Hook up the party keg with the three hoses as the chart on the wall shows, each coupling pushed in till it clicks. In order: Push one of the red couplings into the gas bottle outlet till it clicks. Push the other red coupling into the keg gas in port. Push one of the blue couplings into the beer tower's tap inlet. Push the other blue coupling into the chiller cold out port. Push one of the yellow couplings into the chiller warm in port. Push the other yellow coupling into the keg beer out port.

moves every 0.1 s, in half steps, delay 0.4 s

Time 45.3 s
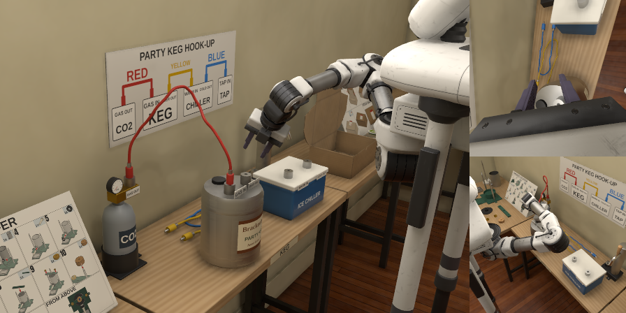C521 R518637615472581552585546473044e605583641

R486522565506556535500
R486522565506556535500
R487522563506556535500
R488524561508556536500e465538510
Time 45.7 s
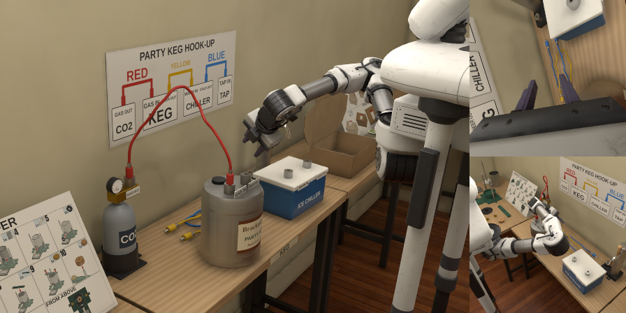C521 R516641629477573564554565446044e604586643

R486526559507556538500e464538508
R486530559507556538500e461512498
R489528557509554538500e462504495
R490528553509554538500e461498492
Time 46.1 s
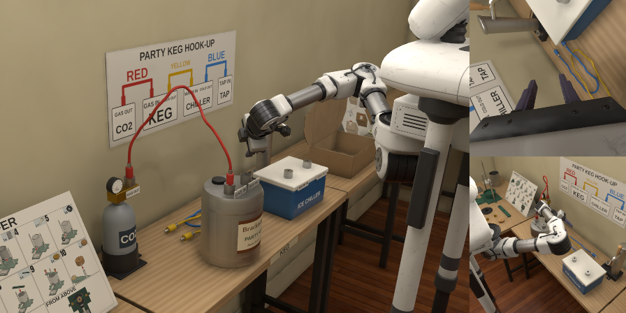C521 R514646642487565575513576436044e598592644

R491532551509554538500e458508493
R491534550511554539500e455502490
R494536548511554539500e456514493
R494536546511554539500e457512491
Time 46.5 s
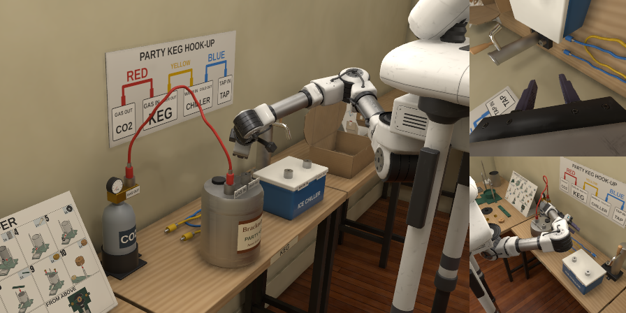C521 R512652654501559580468576444044e590595644

R495538543511552539500e459514492
R497542539514552538500e459514490
R500546535514552538500e459518490
R501550530516552538500e462530493
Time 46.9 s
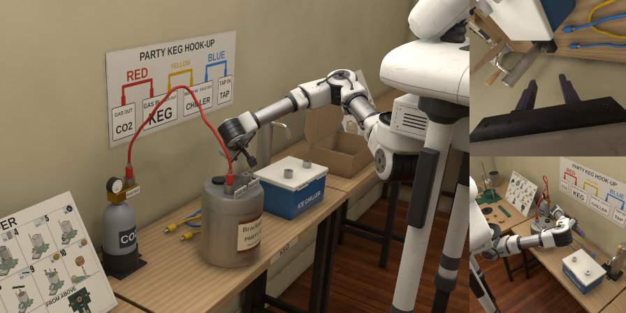C521 R510659664517556581431566470044e582596642

R504554526517552539500e465528491
R509562519519550539500e465532491
R512566516522548538500
R516568509521544534500
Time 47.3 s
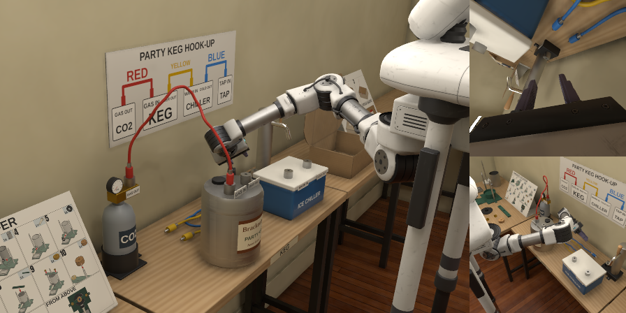C521 R510668671532554577411546505044e573600640

R519566506520540529500
R520558504518534524500
R520552502514526521500
R516538501509518513500
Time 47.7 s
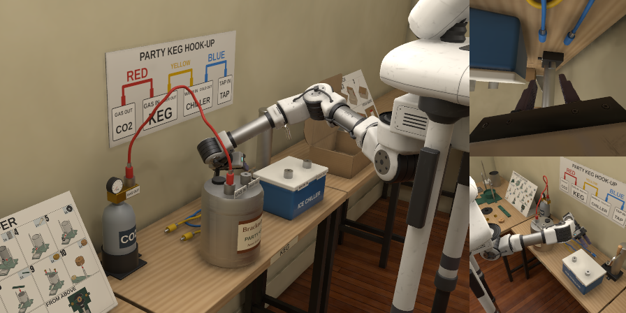C521 R512682675544554572411519541044e568610639

R510518503
hold
hold
hold
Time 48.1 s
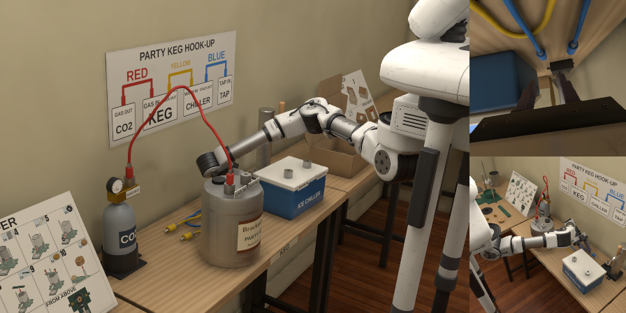C521 R516692675550553568419501559044e567619640

hold
R505516506500498500500
R509532511501494502500
R510544514501492502500
R509542511500492500500
R507538511500494500500
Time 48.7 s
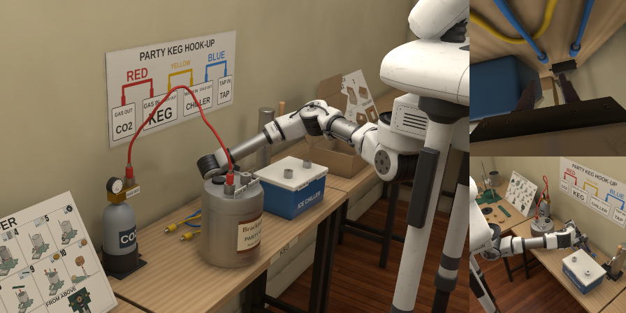C521 R516693676550553568419501559044e567619640

R505532510500496500500
R504526507
R503520503
R501510502
